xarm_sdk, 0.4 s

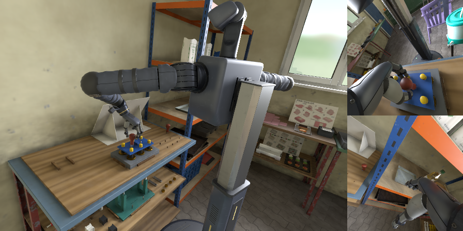R 391 -430 380, 0 0 -100, 100 5 0, 96, tips 15 -12 123, 21 106 124, 4 106 125, -13 107 122, -28 104 102. L 393 260 154, 0 1 -100, 70 72 1, 39, tips 15 -20 124, 24 -74 125, 6 -73 125, -10 -41 63, -22 -40 56. Base. Camera -451 681 632, 72 -61 -33, -61 -79 12
right.set_servo_cartesian([390.9, -430.2, 380.5, 179.8, -0.1, 92.6])
right.set_gripper_position(850)
right.move_thumb(15.0, -12.1, 123.1)
right.move_index(21.1, 105.7, 124.2)
right.move_middle(4.0, 106.3, 125.3)
right.move_ring(-12.5, 106.7, 121.6)
right.move_little(-28.1, 104.4, 102.2)
left.set_servo_cartesian([393.1, 259.9, 154.2, 179.5, -0.2, 135.9])
left.set_gripper_position(344)
left.move_thumb(14.7, -19.7, 124.2)
left.move_index(24.1, -73.7, 125.5)
left.move_middle(6.3, -73.4, 125.0)
left.move_ring(-9.7, -40.9, 62.6)
left.move_little(-21.8, -39.7, 56.4)
base.move(0.0, 0.0, 0.0)

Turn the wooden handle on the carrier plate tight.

right.set_servo_cartesian([390.8, -430.6, 380.8, 179.8, -0.1, 92.6])
left.set_servo_cartesian([392.7, 260.3, 154.9, 179.9, 0.1, 185.7])
left.set_gripper_position(345)
left.move_thumb(14.8, -19.7, 124.2)
left.move_index(23.3, -73.7, 125.5)
left.move_middle(6.3, -72.7, 124.9)
left.move_ring(-9.7, -40.9, 64.6)
left.move_little(-21.7, -39.7, 59.4)
